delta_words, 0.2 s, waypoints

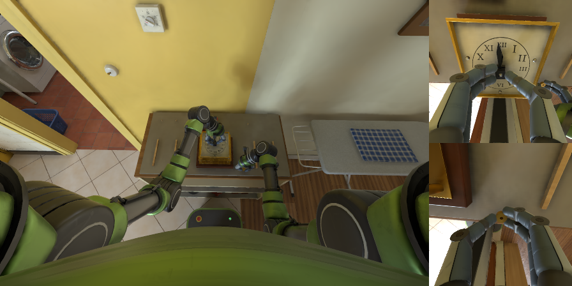R 167 903 294, 0 100 -1, 98 0 18, 10, tips 0 -14 145, 12 12 147, -12 12 147. L 3 793 410, 0 100 -4, 100 0 -8, 13, tips 0 16 145, 12 -14 146, -12 -14 146. Base. Head 0 63. Camera 953, 0 89 45, 100 0 0

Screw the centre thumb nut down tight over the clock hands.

R left 1 up 10 close 10t500505498i500495498m500495498 L right 0 close 13t500497499i500501500m500503499 B500500500
